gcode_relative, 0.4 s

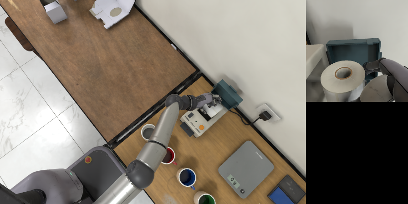R 744 -136 147, 27 -63 -73, 93 -2 37, 62, tips 13 3 105, 19 79 107, 6 75 105, -8 36 47. Camera 394 -137 1018, 18 20 -96, 76 -65 1

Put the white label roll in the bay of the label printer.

G91 G1 X0.3 Y-0.3 Z-0.7 A-0.2 B0.0 C-0.2 S47.0
M100 (thumb) -1.7 0.3 0.2
M100 (index) 0.3 0.3 -1.0
